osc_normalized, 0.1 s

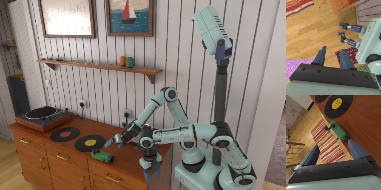R 332 -449 169, 32 -64 -70, -92 -4 -39, 94. L 321 -59 199, -12 5 -99, -99 9 13, 46. Camera 780 480 863, -56 -76 -32, -80 59 0

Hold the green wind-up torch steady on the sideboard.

[0.008, -0.099, -0.060, -0.143, 0.070, 0.087, -1.00, 0.010, -0.093, -0.078, 0.029, 0.008, 0.161, 0.13]
